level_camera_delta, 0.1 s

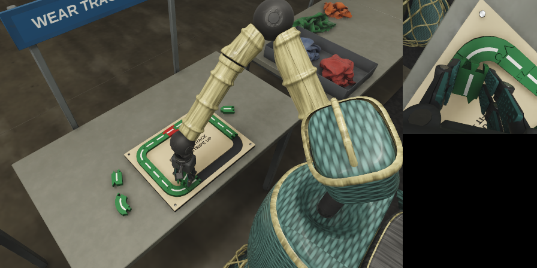R -66 1016 595, -1 100 -1, -90 0 44, 43. Base. Camera 1090, 0 78 63, 100 0 0

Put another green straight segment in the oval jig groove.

R541502522501521499491 B500500500
